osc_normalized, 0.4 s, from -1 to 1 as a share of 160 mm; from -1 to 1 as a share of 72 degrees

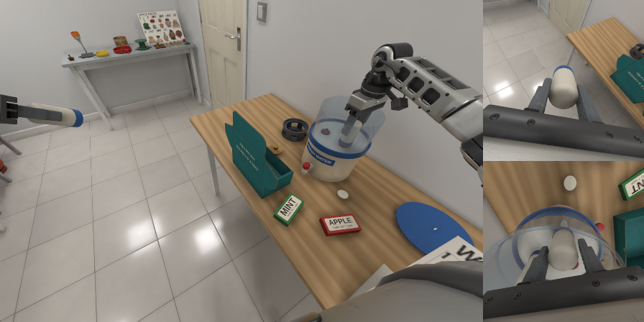R 471 -508 224, 0 0 -100, -19 98 0, 49. L 567 287 364, 66 -37 -65, -50 -87 0, 41. Base. Camera 117 -23 578, 66 -20 -73, -29 -96 0

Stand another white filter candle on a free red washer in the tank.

[0.001, -0.001, -0.003, -0.001, 0.002, 0.095, -0.01, 0.000, 0.000, 0.000, 0.000, 0.000, 0.000, 0.44, 0.000, 0.000, 0.000]
